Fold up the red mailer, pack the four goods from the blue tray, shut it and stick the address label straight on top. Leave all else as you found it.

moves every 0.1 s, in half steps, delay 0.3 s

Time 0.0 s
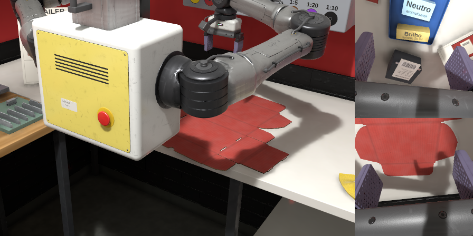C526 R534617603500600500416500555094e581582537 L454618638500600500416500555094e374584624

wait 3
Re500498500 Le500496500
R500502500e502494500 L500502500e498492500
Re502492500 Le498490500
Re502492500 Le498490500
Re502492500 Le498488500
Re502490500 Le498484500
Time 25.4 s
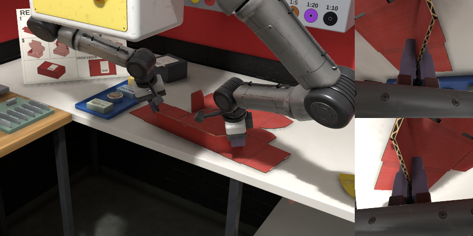C526 R543664538521594525497475597002e578592464 L481663592523594524404526490002e397594604

R485494536483424479500 L546500478519572523500e576482519
R482498532483420479500 L546502474519574523500e579482516
R477500527483418479500 L540504469519578522500e578480512
R474500522483420479500 L536506466519578522500e577478508
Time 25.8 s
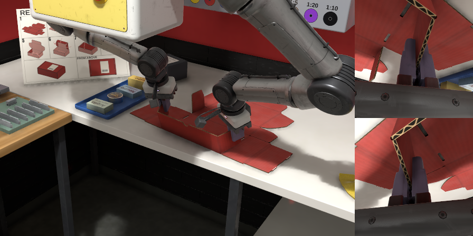C526 R542662545521594525448489585002e582590475 L491662590522594525409511539002e410591609

R474502514483420479500 L529508465517576523500e572478503
R473506508484422481500 L523510466517574521500e567478500
R474506503484426483500 L516512468517572521500e563478499
R477508497486430483500 L510512469514568519500e557478498
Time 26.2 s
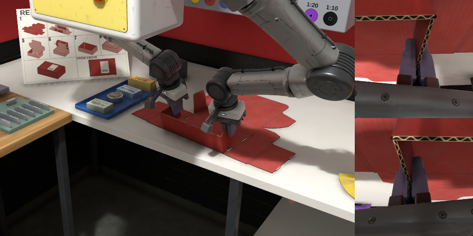C526 R538662551521594525410509542002e583588488 L499661583522594525443491582002e426586612

R480508492486436484500 L504512472514562517500e549480498
R483508487489438486500 L499512476514560517500
R485508485489442488500 L495512478512556516500
R488508484490448490500e503484524 L492512483511550514500
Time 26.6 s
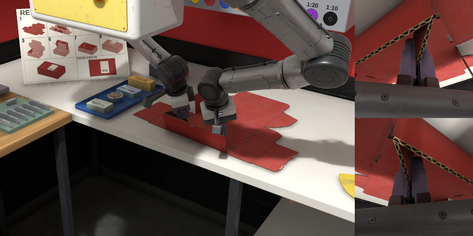C526 R532663553522594525404525489002e582585499 L504663575521594526492476597002e440582612

R495504487495466495500 L491510494506534509500
R502502491500488500500 L495506503503512503500
R512496499506512507500 L497502515497488497500
R524492505511538514500 L500496529492462490500e468506511
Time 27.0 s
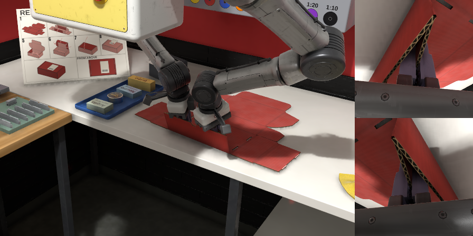C526 R528665551522594525419532450003e581583506 L505665569521594526532468589003e449579610

R534490507514558519500 L499494541486442483500e452512512
R542488505517572521500 L496494546483428479500e441520511
R547490498520580524500 L488494548483420477500e430524507
R549490492521584524500 L482494549483416477500e427526503
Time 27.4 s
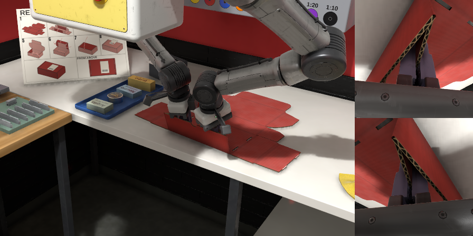C526 R529665551522594525413530462002e582583503 L505664570520594526519470594002e447580610

R546492486522582524500 L477498544483418477500e426526499
R541494483519578522500 L473500538483422479500e432526496
R535496480516570519500 L472502531486430481500e437524493
R526498480514560516500 L474504524488442484500e449520490
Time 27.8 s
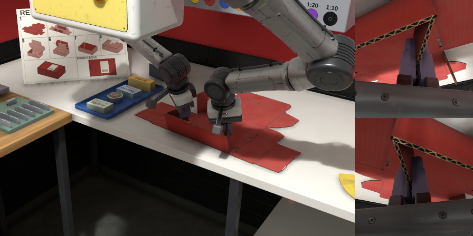C526 R538663552521595525403516520002e584585491 L504662579520595525460484590002e434585611

R516498488510536510500 L483504514494464489500
R505498497
hold
R498498500500500500500
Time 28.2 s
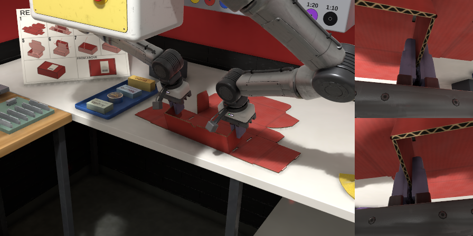C526 R546662548521595525425499566002e585586479 L499661586521595525420502560002e421590610

hold
R500500500
R500500500500500500524 L500504502502500502524
hold
hold
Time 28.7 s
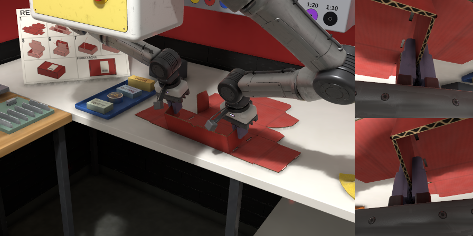C526 R546662548521594525429497570002e585586478 L498661587521594525417504555002e420590610

L500502500500498500500
hold
hold
hold
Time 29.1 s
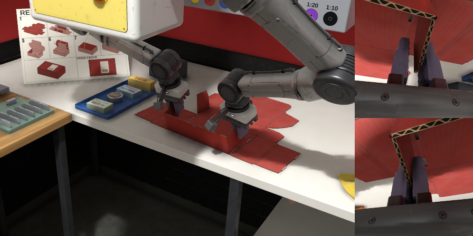C526 R546662548521594525429497570008e585586478 L498662587521594525417503555020e420591609

hold
hold
hold
hold
R498496500 L498496498
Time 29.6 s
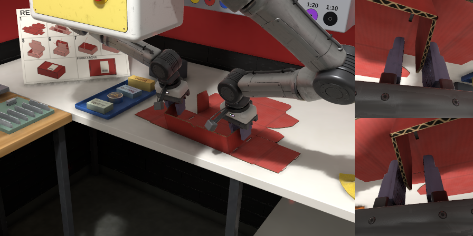C526 R546662548521594525429497570026e585586478 L498662587521595525416503555026e420591609

R497488497 L497488497
R492468491 L492468493
R489450486 L489450486
R486440484e517478492 L488440484
R488444484e517478494 L489444486
R494464491 L494464491
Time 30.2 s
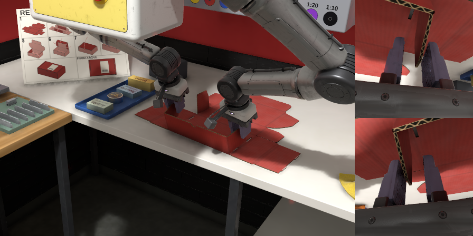C526 R545659547521594525429497570026e585586477 L498659586521595525416503555026e419590610

hold
hold
hold
R532506518491496508474 L520504496497514507474
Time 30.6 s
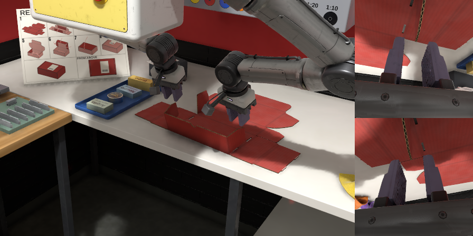C526 R543648544521594526429497570026e588582476 L495648583521594525417504555026e417587613

R564512533481492514500 L539508492492528512500e549484508
R587510545477492517500 L554506493489534515500
R583512544477492517500 L550506495489534517500
R578516539477492517500 L543508491489534517500
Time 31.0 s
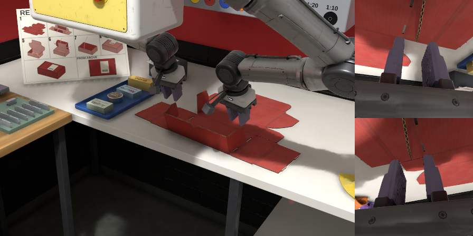C526 R547649546517596522428497569026e590579477 L497648582519596523420502560026e422586613

R577520537479490515500 L545508490489534515500
R576532531486490509500 L547508492491532514500
R570548522491492504500 L545508492491532514500
R564562513496492501500e488512529 L543512491491534514500
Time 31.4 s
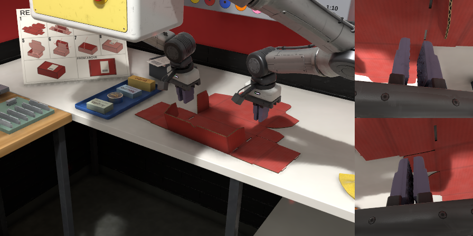C526 R563651554506600507424500565000e593574482 L507650581513598512435499576009e432583613

R558566512498492498500 L543522493491534514500
R539564508500494498500 L541550493494530509500
R515560503 L537578492497528505500e550520457
R502538498 L527588490500524500500
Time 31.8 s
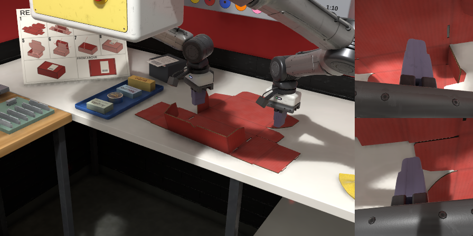C526 R578661559500600499420501560000e591575489 L516652579504600503456499590000e444581611

R500514500 L523580495502520498500
L514560497500512500500
L504540499
L498520500
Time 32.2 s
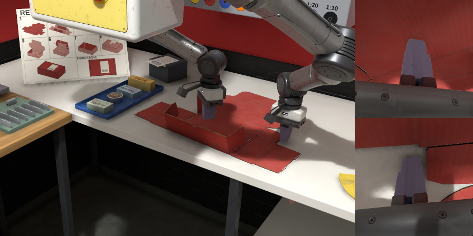C526 R583673560501600499419501558000e587580494 L524666577500600500476500597000e455584602

R498500500
hold
hold
R500510500 L498514500
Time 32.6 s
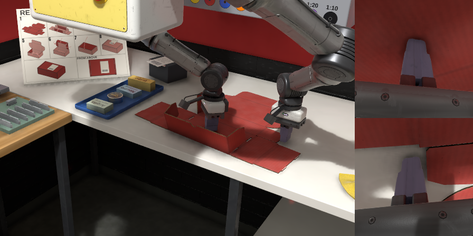C526 R583673560501600499419502558000e587580494 L526674577500600500481500598000e458588596

R500518500 L500516500
R493514506 L500518500
R490502510
R488502511
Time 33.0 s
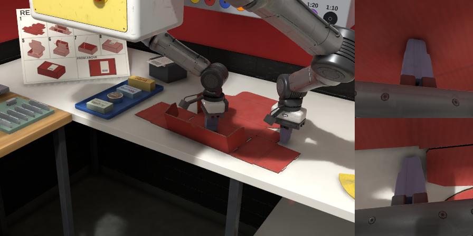C526 R583674560501600499419502558000e587581494 L526674577500600500481500598000e458588596

R490500510502500500500
R490498508514498491500
R490494508527500484500
R489492506530508496500 L498518498
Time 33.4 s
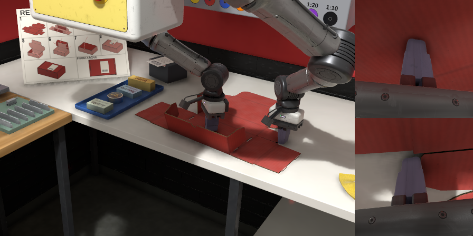C526 R582675561502600499419502558000e586582495 L527674577500600500481500598000e458588596

R487490505526514515500
R485484505525508529500e513488466
R485478507528498537500
R480472512528496537500
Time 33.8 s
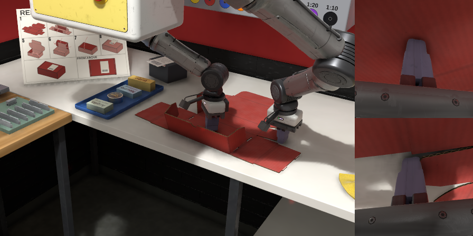C526 R582674562506599516423494563000e587582488 L527674577500600500481500598000e458588596

R475468516525498531500
R466462524516500519500
R455460530505500505500
R447464540494500489500
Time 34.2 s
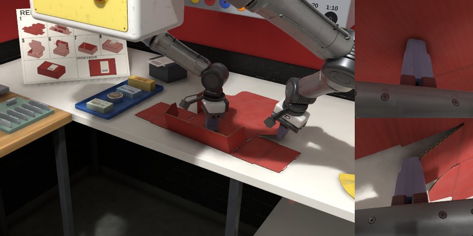C526 R580669563485594532427468560000e590579482 L527674577500600500481500598000e458588596

R446472542487500476500
R444490545484502471500
R449506539483502469500
R456524534484502471500
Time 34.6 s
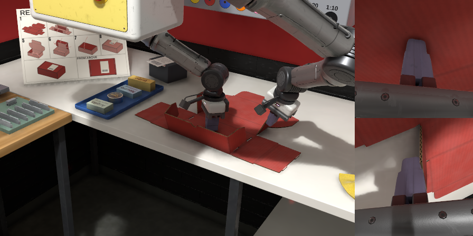C526 R571661570485593533426467559000e590578483 L527674577500600500481500598000e458588596

R463538528482500475500e458524572
R472548520486500483500e460524560
R481548514492500490500e464524540
R491532504
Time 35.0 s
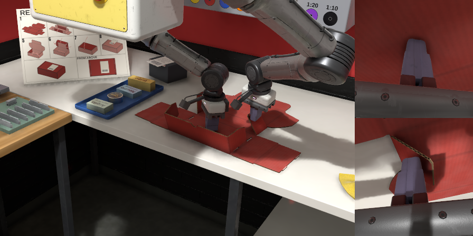C526 R561664579506597522423491563000e584583497 L527674577500600500481500598000e458588596

R500506498
R517468486
R531440475498500500500
R543438472493500506500
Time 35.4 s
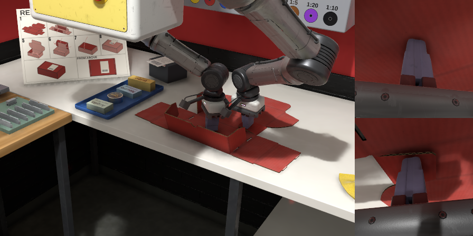C526 R557672581513598516422500563000e577588506 L527674577500600500481500598000e458588596

R542452477488500511500
R536464488483500514500
R531470502477500517500
R526474509474500522500e504474536
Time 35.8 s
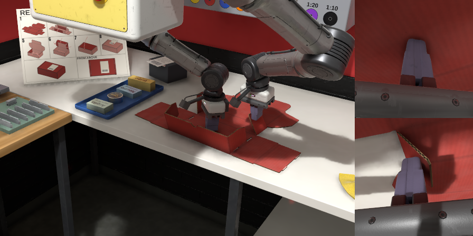C526 R564661577510599513422500563000e583582501 L527674577500600500481500598000e458588596

R524474507476500520500
R515484503484500512500
R504494501
hold
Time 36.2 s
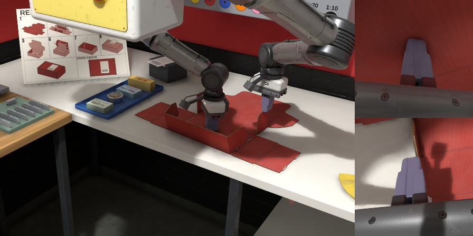C526 R571654577496600495422500563000e586575506 L527674577500600500481500598000e458588596

hold
hold
hold
R499502496
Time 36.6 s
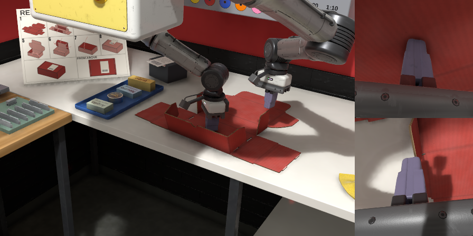C526 R571653578494599492422500563000e586575507 L527674577500600500481500598000e458588596

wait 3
R500502500500500500534
R498502502
R497502503
R497502503
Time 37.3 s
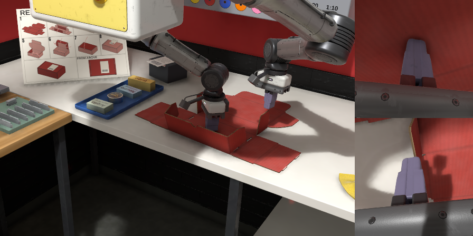C526 R571653578494599492422500563000e586575507 L527674577500600500481500598000e458588596

R497502503
R497506503500498500500
R498522502
R500540500
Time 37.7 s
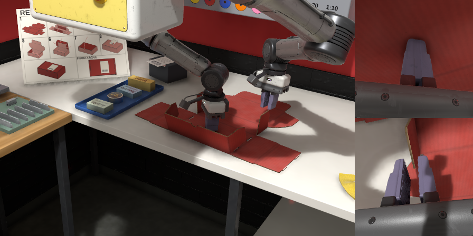C526 R571653579494599492422500563019e586576508 L527674577500600500481500598000e458588596

R498548498
R500546498
R500530498
hold
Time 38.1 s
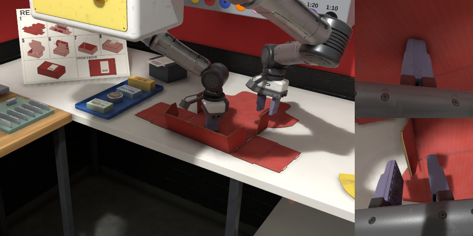C526 R570660579494599492422500562034e582579510 L527674577500600500481500598000e458588596

hold
hold
hold
R502500498500500500496
hold
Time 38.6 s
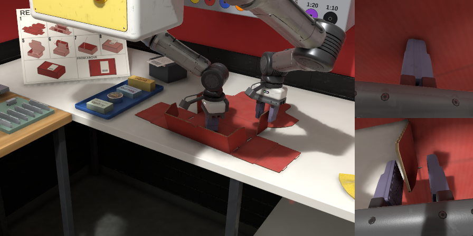C526 R570664579494599492422500562034e581581510 L527674577500600500481500598000e458588596

R500500500500500500496
R500500500500500500496
hold
hold
hold
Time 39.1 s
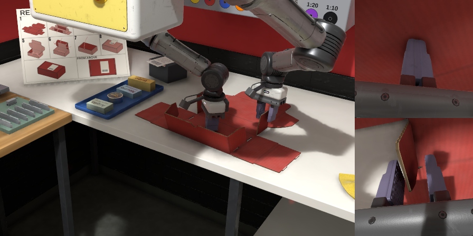C526 R570664579494600492422500562030e581581510 L527674577500600500481500598000e458588596

R500500498498500500496
hold
R500500498500500500496
hold
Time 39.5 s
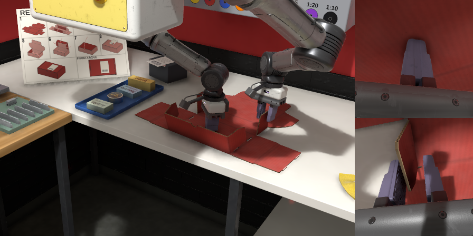C526 R570664579494599492422500562022e581581510 L527674577500600500481500598000e458588596

R500502498500500500496
hold
R500500498500500500496
hold
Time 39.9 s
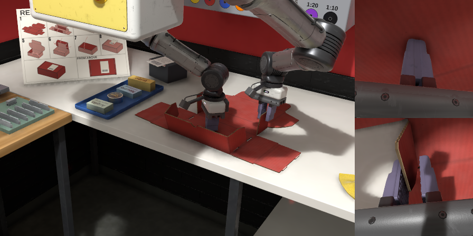C526 R570664579494599492422500562014e581581511 L527674577500600500481500598000e458588596

R502500498500500500497
hold
R502500498500500500497
hold
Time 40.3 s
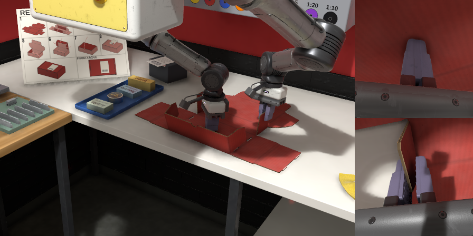C526 R570664579494599492422500562006e581581510 L527674577500600500481500598000e458588596

R502500498
hold
hold
R502500498500500500505
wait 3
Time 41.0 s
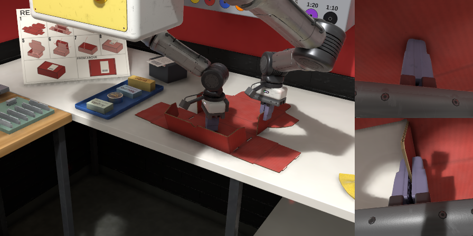C526 R570664579493599492422500562002e581581510 L527674577500600500481500598000e458588596

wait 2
R496494493500500498500
R491488486502500498500
R485482479502500498500
R481480478500498500505
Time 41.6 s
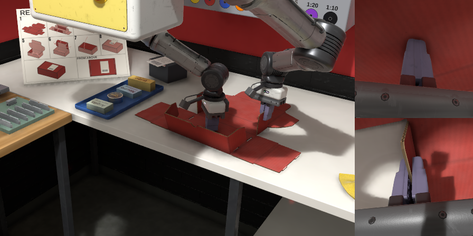C526 R570664579493599492422499562002e581581510 L527674577500600500481500598000e458588596

R478480476500496500500
R476482472500496500500
R471486469500496500500e516490478
R469488468500494500500
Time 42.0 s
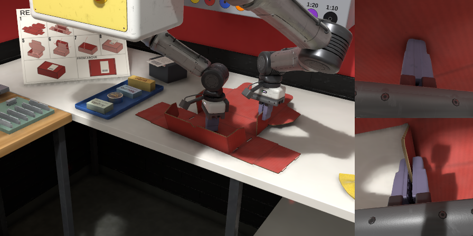C526 R568662576497600496423500564003e583580506 L527674577500600500482500598000e458588596

R466494464500494500500
R463502461500494500500
R463510461500494500500
R463516461500494500500
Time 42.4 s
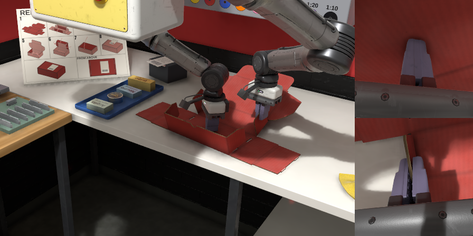C526 R565659571500600500423500564003e586579500 L527674576500600499482501598000e458588596

R463524461498494500500
R465530462498496500500
R469532468498496500500
R471536471498496500500
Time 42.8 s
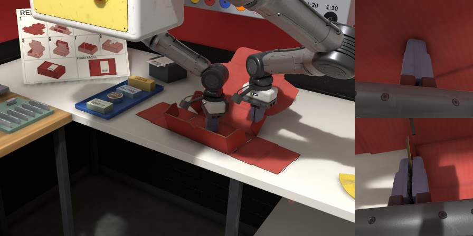C526 R560659566503600505423499564003e587579495 L527674576500600499482501598000e458588596

R476536474
R479536478
R485528487
hold
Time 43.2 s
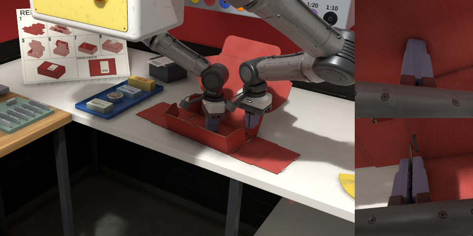C526 R556662561505600507423499563003e587582491 L527674576500600499482501598000e458588596

hold
hold
R495520495503498497490 L497518505502498500538
R494524493510498492500
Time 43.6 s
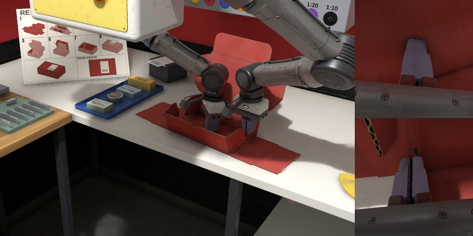C526 R554665558505600507422500563003e586583490 L527674576500600499482501598000e458588596

R494526493512498489500
R495524495510498490500e492512493 L495510503500496500500
R497520495505498495500e494506499 L487474505502484502500
Re497502503 L477432507502472502500
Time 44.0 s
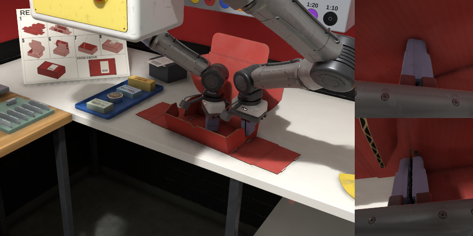C526 R553666558509599512422500563003e585584488 L527674576500600500482500598000e458588596

R498514498 L482404500500466498500
L482408500500466500500
L473432510500464500500e470476539
L465458520500464500500
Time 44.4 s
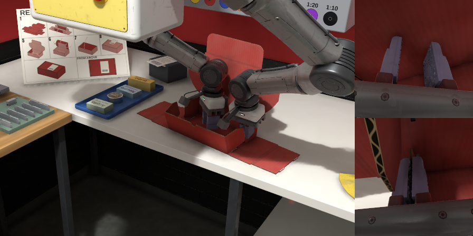C526 R553667557515597519422500562002e585585487 L525668577500600500472500596036e455586600

L459476527500464500500
L459484527500464500500
L459486529500462500500
L458488532500464500500
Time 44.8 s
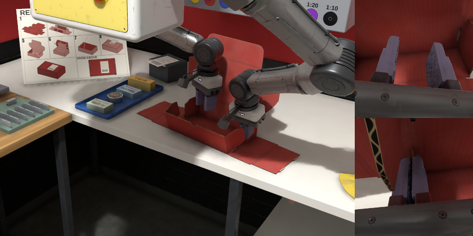C526 R553667557515597519422500562002e585585487 L520653578500600500448500586038e448581609

L446496542500476502500
L439502548498488502500
L456504534498494500500e457488517
L484502512
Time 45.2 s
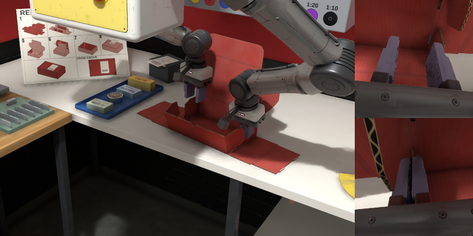C526 R553667557515597519422500562002e585585487 L511649585501600500427500569038e437581613

hold
hold
L485540487502502500500
L472576473502504500500
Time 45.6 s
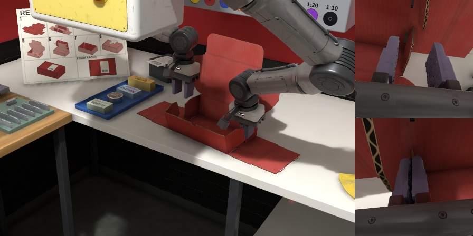C526 R553667557515597519422500562002e585585487 L503650591500600500423501564038e429580616

L476590474
L492576491500502500500
L503556503
L508536507
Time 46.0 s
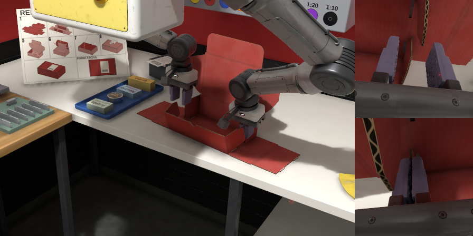C526 R553667557515597519422500562002e585585487 L500660588500600500424500565038e427586612

L511524514
L514522516e520500496
L512526516
L509528512
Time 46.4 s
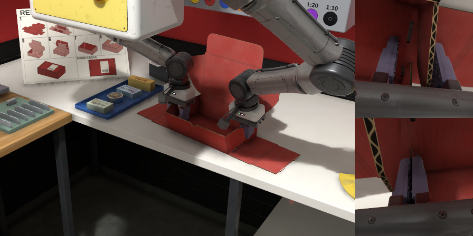C526 R553667557515597519422500562002e585585487 L500670589500600500425500566038e429589609

L501522504
L496518501
hold
L494516499
